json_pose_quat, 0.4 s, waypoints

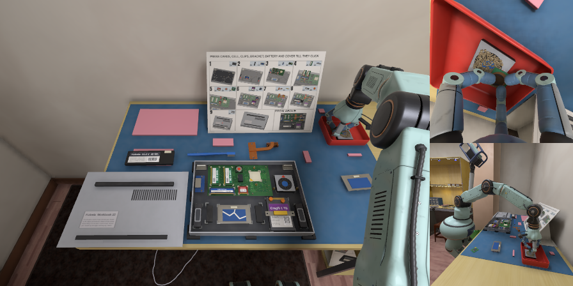R 607 -270 18, 7 -3 -100, 0 100 -3, 17, tips 0 -20 132, 13 7 133, -13 7 132. Base. Head 0 52. Camera 50 210 648, 62 0 -79, 0 -100 0
{"arm": {"position": [0.607, -0.270, 0.018], "rotation": [0.034, -0.001, 0.999, -0.017], "gripper": 0.017, "thumb": [0.000, -0.020, 0.132], "index": [0.013, 0.007, 0.133], "middle": [-0.013, 0.007, 0.132]}, "base": [0.000, 0.000, 0.000], "head": [-0.001, 0.908]}

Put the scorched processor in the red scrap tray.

{"arm": {"position": [0.607, -0.270, 0.020], "rotation": [0.035, 0.003, 0.999, -0.017], "gripper": 0.026, "thumb": [0.000, -0.023, 0.132], "index": [0.018, 0.010, 0.132], "middle": [-0.018, 0.010, 0.132]}}
